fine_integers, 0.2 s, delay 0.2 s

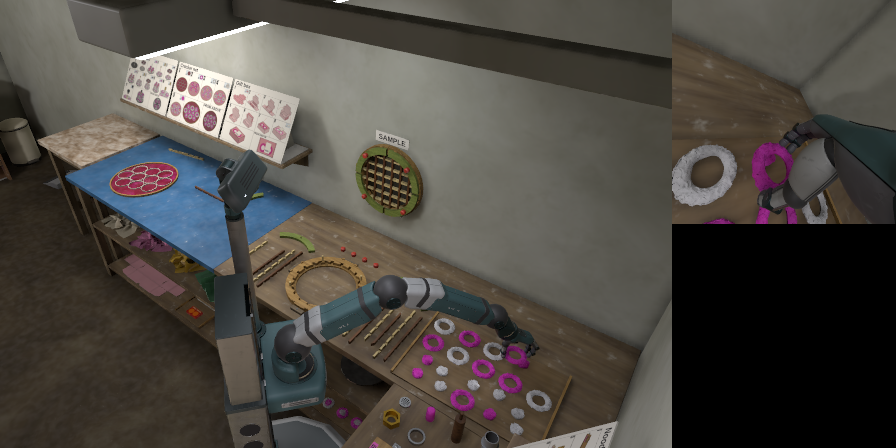R 790 -67 79, 1 0 -100, 99 -11 1, 67, tips 15 6 124, 24 88 125, 6 89 125. Base. Camera -1 -984 1393, 16 79 -59, 98 -20 -1
78964,-6675,7900,23351,20923,48,6691,1486,627,12423,2387,8778,12516,630,8858,12492,0,0,0

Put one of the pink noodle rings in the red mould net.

72374,1489,8380,22256,22196,-15,5123,1511,1714,12413,2313,8153,12521,630,8357,12480,-11,0,-4
